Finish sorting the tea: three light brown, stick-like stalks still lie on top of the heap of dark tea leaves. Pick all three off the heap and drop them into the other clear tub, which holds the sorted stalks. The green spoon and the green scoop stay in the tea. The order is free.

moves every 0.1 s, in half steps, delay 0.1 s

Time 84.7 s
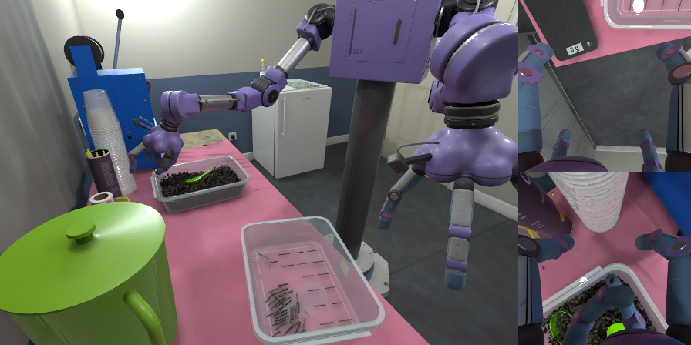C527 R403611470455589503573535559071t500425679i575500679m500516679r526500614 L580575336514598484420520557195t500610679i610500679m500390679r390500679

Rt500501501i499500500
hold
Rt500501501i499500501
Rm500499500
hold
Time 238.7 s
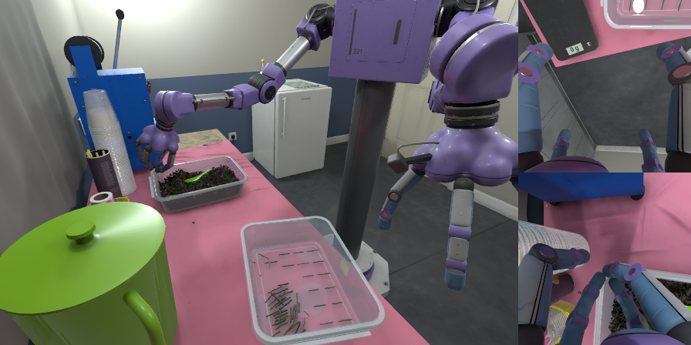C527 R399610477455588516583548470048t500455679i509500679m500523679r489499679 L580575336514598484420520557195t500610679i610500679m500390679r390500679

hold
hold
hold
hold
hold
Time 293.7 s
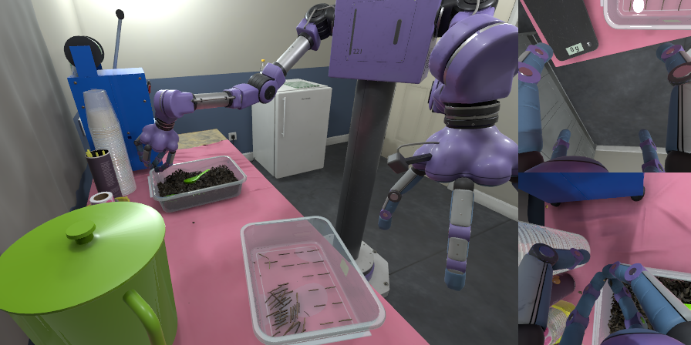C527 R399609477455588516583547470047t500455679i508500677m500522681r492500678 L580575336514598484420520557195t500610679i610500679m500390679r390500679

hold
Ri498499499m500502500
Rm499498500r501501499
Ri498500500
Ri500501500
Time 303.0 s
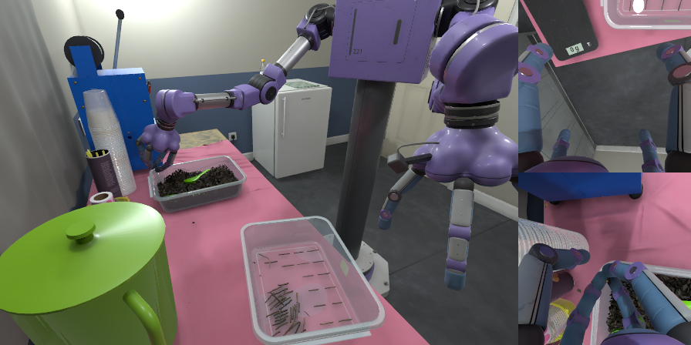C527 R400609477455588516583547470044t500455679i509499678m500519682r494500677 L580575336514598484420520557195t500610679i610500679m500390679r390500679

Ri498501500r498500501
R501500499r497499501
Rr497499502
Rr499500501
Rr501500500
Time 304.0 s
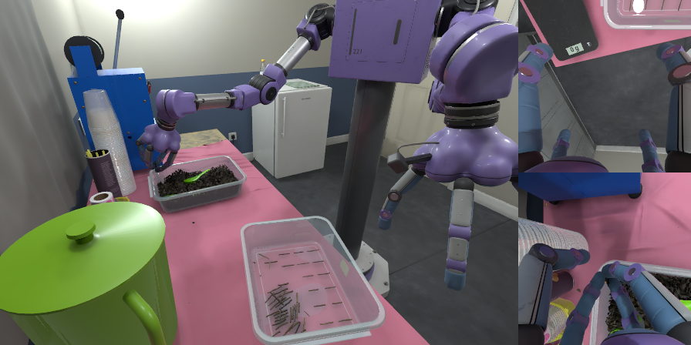C527 R401609477455588516583547470043t500455679i508499678m499518682r491500678 L580575336514598484420520557195t500610679i610500679m500390679r390500679

hold
Ri501502500r502502499
Ri499502499r502502499
Ri498502498
Ri496501498
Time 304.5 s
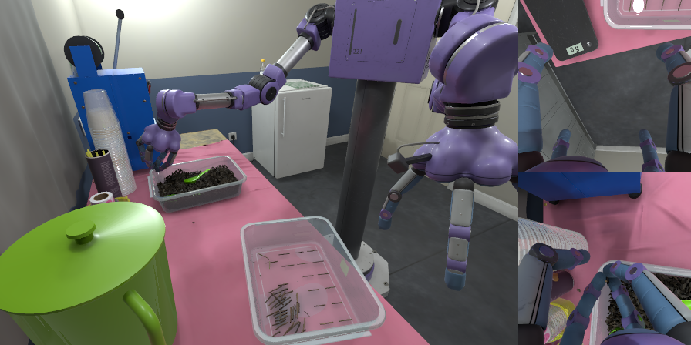C527 R401609477455588516583547470042t500455679i510501678m500517682r492501677 L580575336514598484420520557195t500610679i610500679m500390679r390500679

Rr502500499
Ri498500499
hold
hold
hold
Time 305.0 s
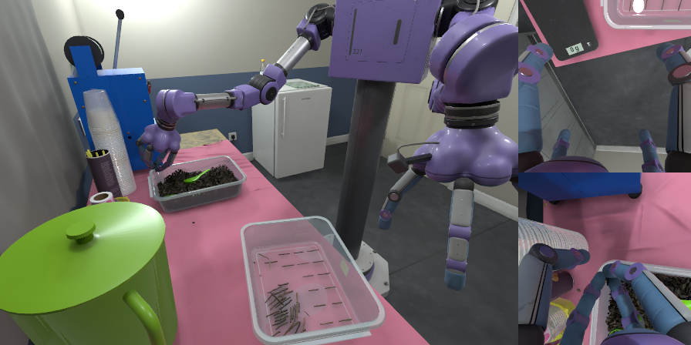C527 R401609477455588516583547470042t500455679i509500678m500517682r492500677 L580575336514598484420520557195t500610679i610500679m500390679r390500679

hold
hold
hold
hold
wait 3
R501500499
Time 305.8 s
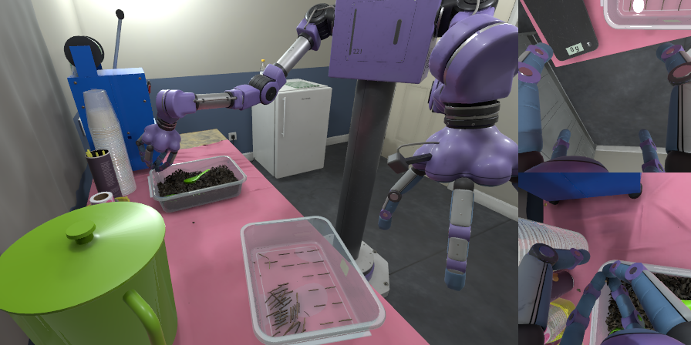C527 R401609477455588516583547470042t500455679i509500678m500517682r493500677 L580575336514598484420520557195t500610679i610500679m500390679r390500679

hold
hold
hold
R503500500
hold
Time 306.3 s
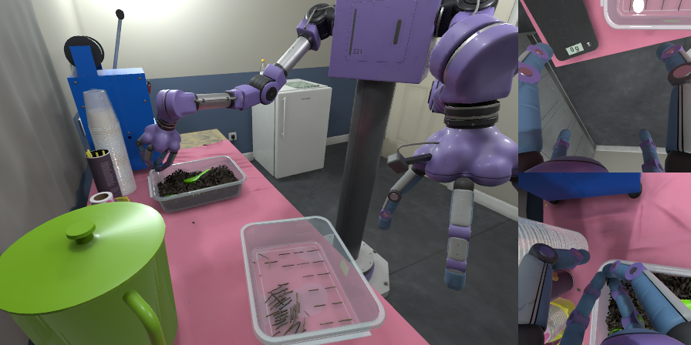C527 R401609477455588516583547470041t500455679i509500678m500516682r493500677 L580575336514598484420520557195t500610679i610500679m500390679r390500679

hold
Rr499500500
Ri498501500
R501502499
Rr501501500
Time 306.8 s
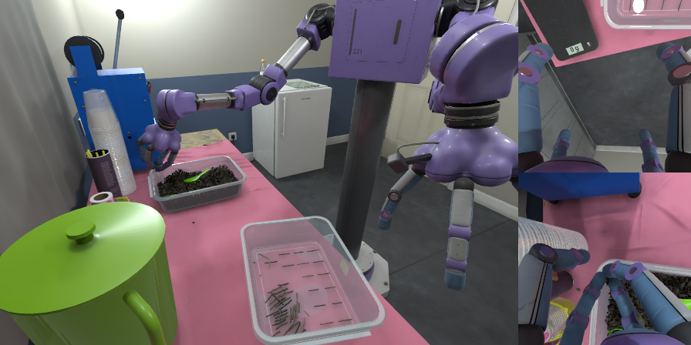C527 R401609476455588516583547470041t500455679i509500678m500516682r492500678 L580575336514598484420520557195t500610679i610500679m500390679r390500679

Ri497501498r502501499
Rr503501499
R503500500
hold
R500500500
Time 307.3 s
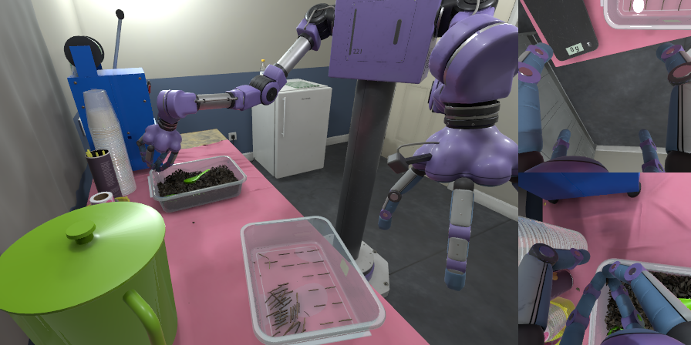C527 R402609476455588516583547470041t500455679i508500678m500516682r492500678 L580575336514598484420520557195t500610679i610500679m500390679r390500679

hold
hold
hold
Ri499500500m500495498r500500499
Ri498500499
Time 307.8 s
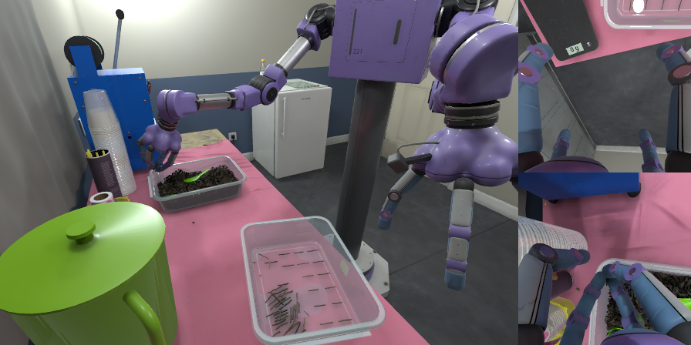C527 R402609476455588516583547470041t500455679i508500678m500516682r492500678 L580575336514598484420520557195t500610679i610500679m500390679r390500679

Ri498501499m499495498
Ri497502498
Rm499495498r502502500
Ri497503498m500495498
hold
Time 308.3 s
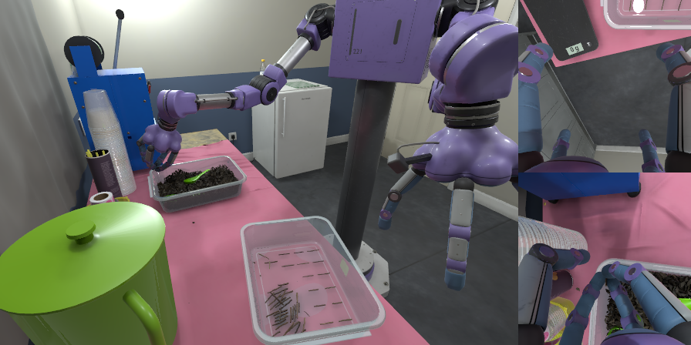C527 R402609476455588516583547470040t500455679i507500677m499515681r491499678 L580575336514598484420520557195t500610679i610500679m500390679r390500679

hold
hold
hold
R503500500
hold
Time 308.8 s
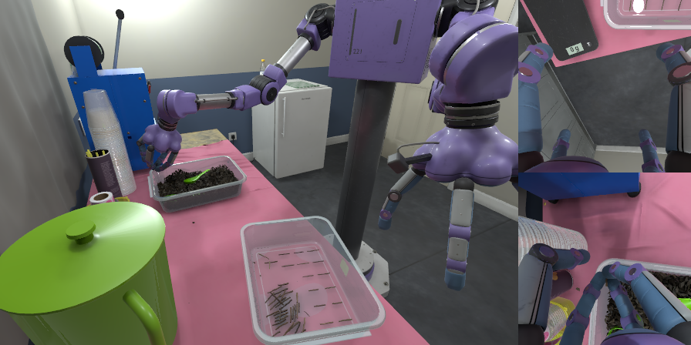C527 R402609476455588516583547470040t500455679i507500677m499515682r491500678 L580575336514598484420520557195t500610679i610500679m500390679r390500679

hold
hold
R501500499
hold
hold
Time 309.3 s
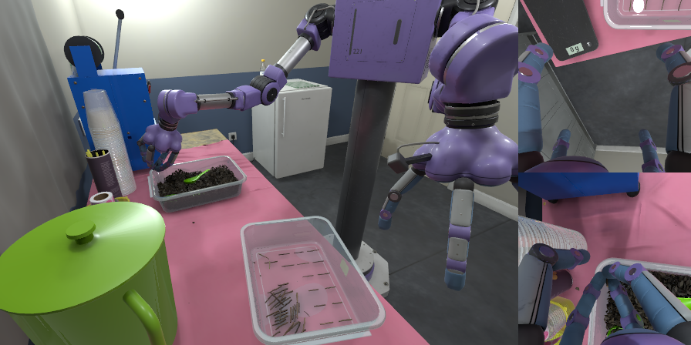C527 R402609476455588516583547470040t500455679i507500677m499515682r491500678 L580575336514598484420520557195t500610679i610500679m500390679r390500679

hold
R501500499
hold
R501502499
hold
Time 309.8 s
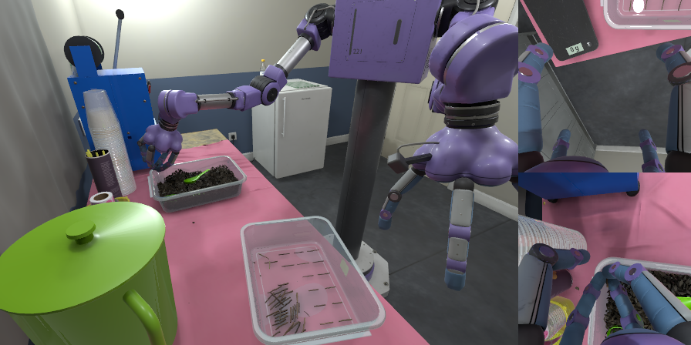C527 R402609476455588516583547470040t500455679i507500677m499515682r491500678 L580575336514598484420520557195t500610679i610500679m500390679r390500679

R503500500
hold
R501500499
hold
hold
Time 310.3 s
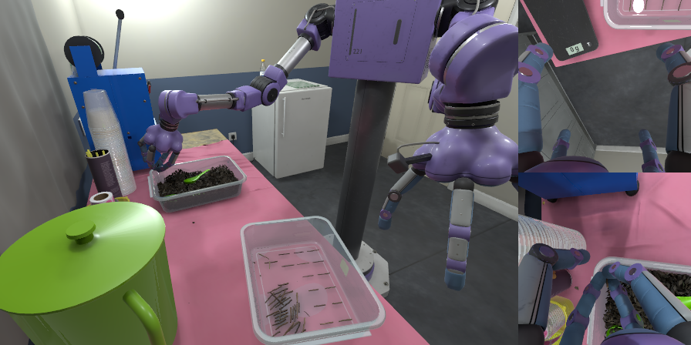C527 R403609476455588516583547470040t500455679i507500677m499515682r491500678 L580575336514598484420520557195t500610679i610500679m500390679r390500679

hold
hold
R503500500
R504498499
R506498497
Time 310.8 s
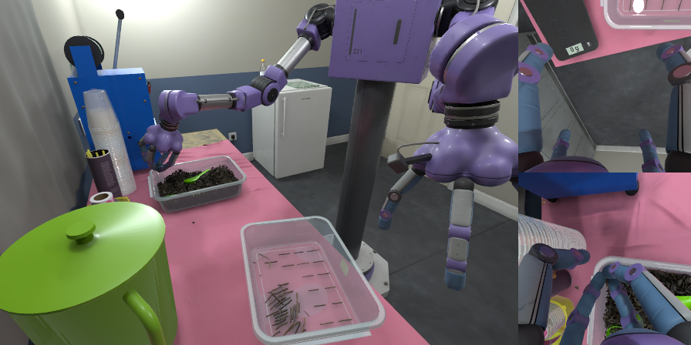C527 R403609476455588516583547470040t500455679i507500677m499515682r491500678 L580575336514598484420520557195t500610679i610500679m500390679r390500679

R507498496
R509498498
R510496496
R510494496
R513490496
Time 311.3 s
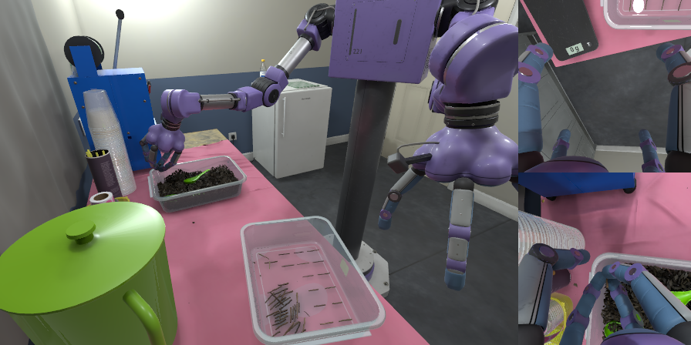C527 R405608475455588516583547470040t500455679i507500677m499515682r491500678 L580575336514598484420520557195t500610679i610500679m500390679r390500679

R516486497
R516484494
R516482494
R514478495
R513478496
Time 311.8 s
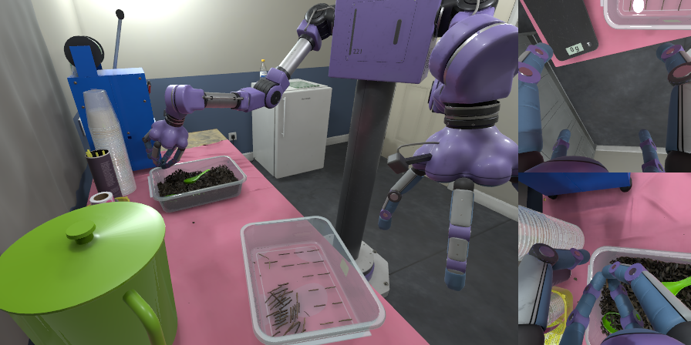C527 R409604474455588516583548470040t500455679i507500677m499515682r491500678 L580575336514598484420520557195t500610679i610500679m500390679r390500679

R510478496
R507484496
R504490496
hold
hold
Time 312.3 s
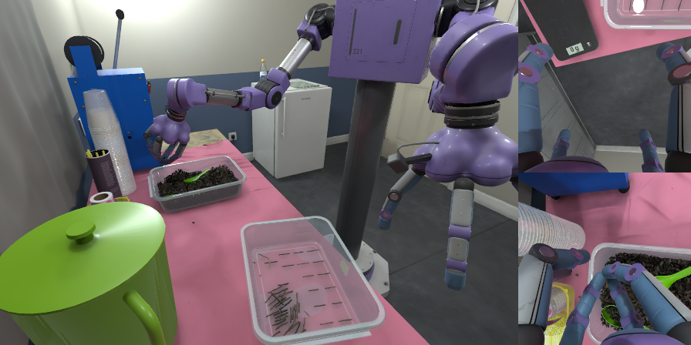C527 R411600473455588516583547470040t500455679i507500677m499515682r491500678 L580575336514598484420520557195t500610679i610500679m500390679r390500679

hold
hold
hold
hold
hold
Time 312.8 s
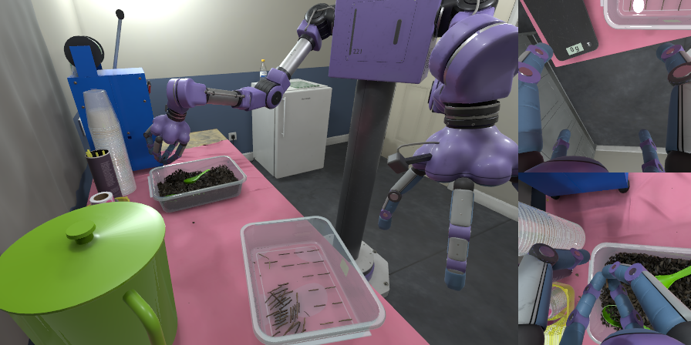C527 R411600473455588516583547470040t500455679i507500677m499515682r491500678 L580575336514598484420520557195t500610679i610500679m500390679r390500679

hold
hold
R518488484497500497500
R537478467495500494500
R558474445492498491500
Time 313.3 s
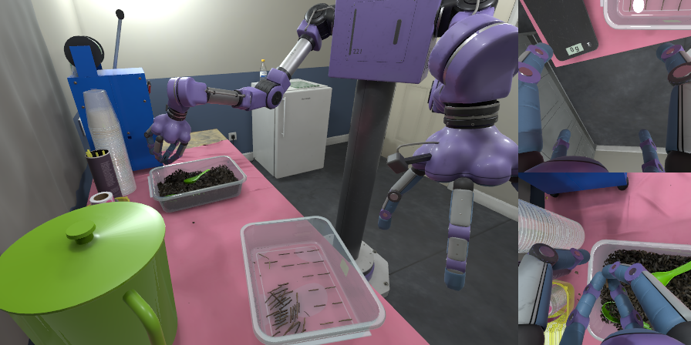C527 R414598471457589515583546469040t500455679i507500677m499515682r491500678 L580575336514598484420520557195t500610679i610500679m500390679r390500679

R570480434491498487500
R579484426489498485500
R580486425489500485500
R582490426489500485500
R580492425489498485500
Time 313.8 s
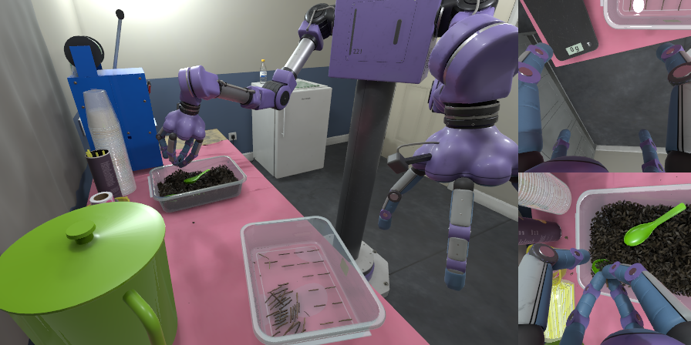C527 R433594453466594506588534467040t500455679i507500677m499515682r491500678 L580575336514598484420520557195t500610679i610500679m500390679r390500679

R580494425489498485500
R580494425489498485500
R580496425489498485500
R579498426488498487500
R580500425488498487500
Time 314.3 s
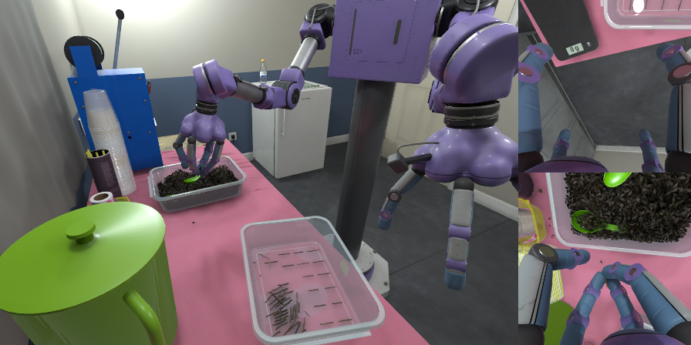C527 R455593433478598497592519466040t500455679i507500677m499515682r491500678 L580575336514598484420520557195t500610679i610500679m500390679r390500679

R582502426489500485500
R580502425489498485500
R580504425488498487500
R580506425488498487500
R580510425488500487500
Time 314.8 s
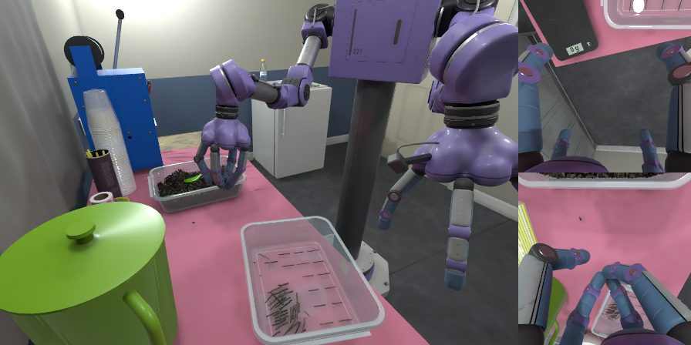C527 R476593413490599487594505465040t500455679i507500677m499515682r491500678 L580575336514598484420520557195t500610679i610500679m500390679r390500679

R579510426488498487500
R580514428488498487500
R579520426488498487500
R578526428488498487500
R575536430488498487500
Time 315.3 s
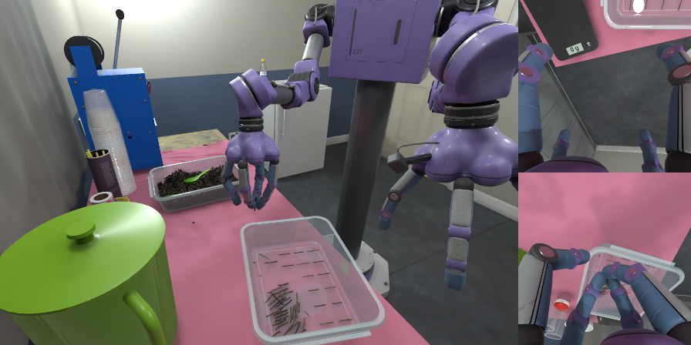C527 R497597393502597477594490467040t500455679i507500677m499515682r491500678 L580575336514598484420520557195t500610679i610500679m500390679r390500679

R570544434488500487500
R551552452492500491500
R531552472
R513534488496500498500
hold
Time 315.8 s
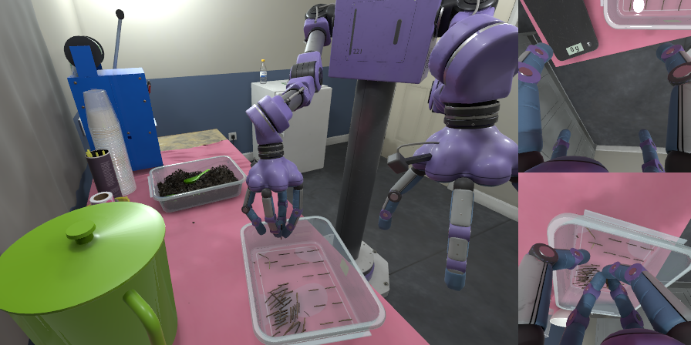C527 R512609381510595472593481468040t500455679i507500677m499515682r491500678 L580575336514598484420520557195t500610679i610500679m500390679r390500679

hold
hold
hold
Ri502500500m500502500r498500500
hold
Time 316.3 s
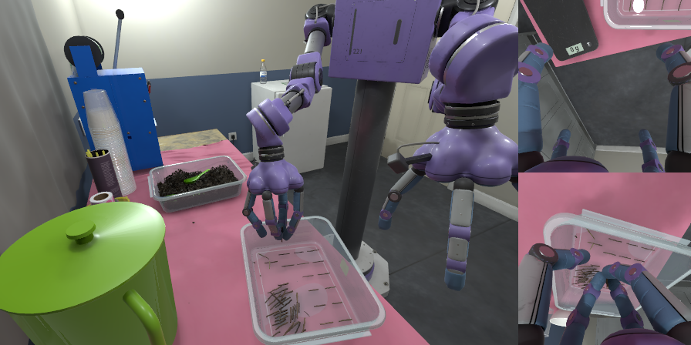C527 R512609380510595470593480468040t500455679i507500677m499515682r491500678 L580575336514598484420520557195t500610679i610500679m500390679r390500679

hold
Ri502500500m500502500r498500500
Ri502500500r498500500
hold
Ri502500500m501502500r498500500
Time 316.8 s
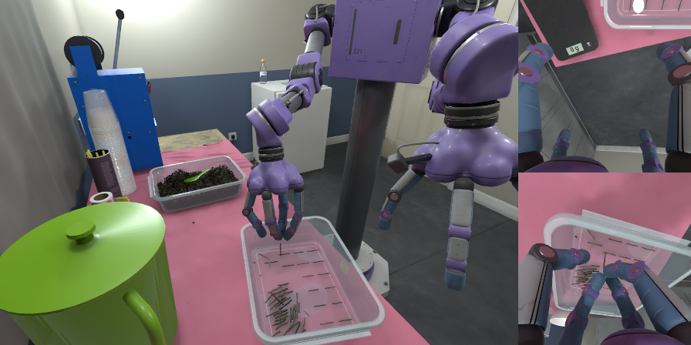C527 R512609380510595470593480468043t500455679i510500677m499518682r489500678 L580575336514598484420520557195t500610679i610500679m500390679r390500679

Ri502500500m501502500r498500500
Rr498500500
Ri502500500m500502500r498500500
Rm500502500r498500500
Ri502500500m500502500r498500500
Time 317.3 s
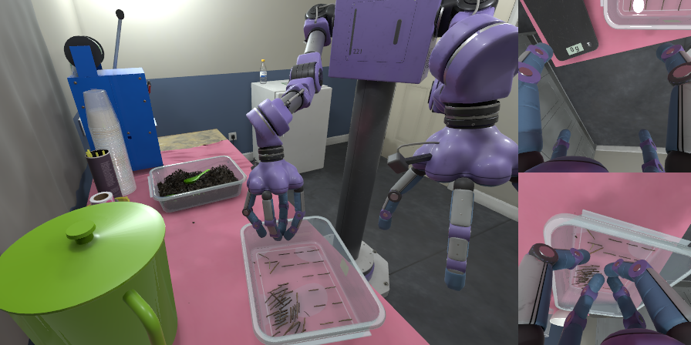C527 R512610380510595471593480468046t500455679i513500677m500521681r486500678 L580575336514598484420520557195t500610679i610500679m500390679r390500679

Rm500502500r498500500
R500486500i506500500m500506500r494500500
R500464503i506500500m500506500r494500500
R504436510i506500500m500506500r494500500
R506418522i506500500m500506500r494500500
R507420523i506500500m500506500r494500500
